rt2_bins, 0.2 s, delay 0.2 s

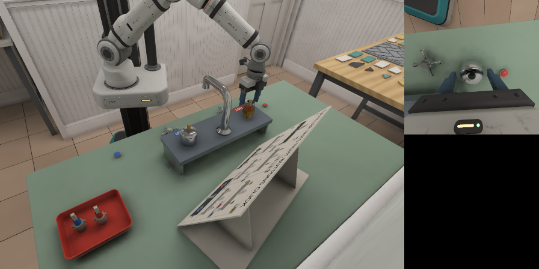R 336 559 865, 0 -1 -100, -42 91 -1, 74. Camera 1096 201 1414, -72 15 -68, 16 99 5

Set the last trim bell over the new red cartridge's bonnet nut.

0 128 128 127 128 128 128 84
